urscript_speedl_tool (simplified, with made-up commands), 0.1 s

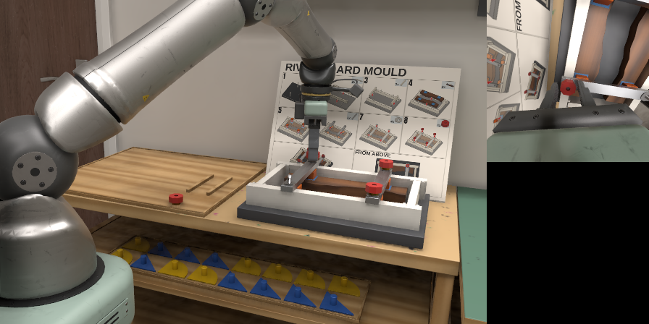R 161 277 1082, 0 100 0, -12 0 -99, 38. Base. Camera 375, 0 27 96, 100 -2 0

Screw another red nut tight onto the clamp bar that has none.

speedl(in_tool([0.000, 0.001, 0.000, 0.07, -0.03, -1.75]), a=5)
rq_move(167)
set_base([0.000, 0.000, 0.00])
